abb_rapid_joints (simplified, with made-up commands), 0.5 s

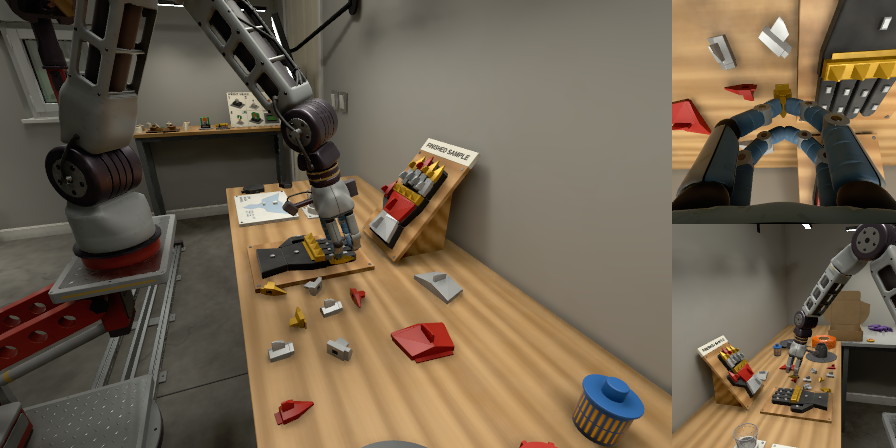R joints 34 23 117 15 27 -133, 746 -274 87, 26 -3 -97, 7 100 -1, 0, tips 18 -8 145, 18 7 146, -18 5 145, -18 -5 145. Torso joints 393. Base. Camera 519 -801 409, 33 84 -43, 93 -36 0
MoveAbsJ [34.2,23.5,117.2,15.3,26.9,-133.3], v10, fine, tool0;
g_MoveTo 0.0;
Set_thumb [18.2,-7.7,145.2];
Set_index [18.4,7.2,146.0];
Set_middle [-18.4,4.5,144.7];
Set_ring [-18.4,-4.6,144.7];
Set_torso [392.8];
Set_base [0.0,0.0,0.0];

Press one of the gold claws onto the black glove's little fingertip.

MoveAbsJ [25.9,24.5,116.3,13.8,25.6,-125.5], v150, fine, tool0;
Set_thumb [18.3,21.5,125.6];
Set_index [18.4,-34.8,114.0];
Set_middle [-18.4,-34.0,113.9];
Set_ring [-18.4,34.0,113.8];
Set_base [0.1,0.2,0.0];
